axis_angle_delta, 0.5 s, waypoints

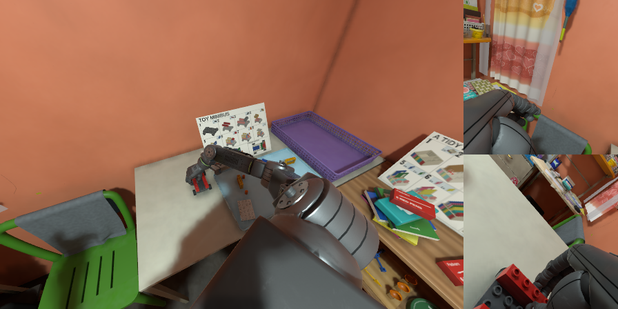R 540 -294 799, 14 3 -99, 42 91 9, 10, tips 12 27 104, 17 49 105, 4 49 104, -9 36 47, -19 35 43. L 427 345 1199, 35 -72 -60, -90 -43 -1, 81, tips 13 10 103, 18 -89 104, 3 -89 105, -11 -90 102, -24 -88 86. Base. Head -50 44. Camera 105 -62 1427, 47 -55 -69, -76 -65 0

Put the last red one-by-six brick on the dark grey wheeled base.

right position: 0.0 0.1 0.1; rotation: 0.21 0.87 0.44 0.1; gripper: 1.7; thumb: 0.0 -0.5 0.0; index: -0.1 0.4 0.0; middle: 0.3 0.4 0.0; ring: 0.0 0.0 0.0; little: 0.1 0.0 0.0
left position: 0.1 0.0 0.0; rotation: 0.85 0.53 0.01 0.1
base: 0.0 0.0 0.0
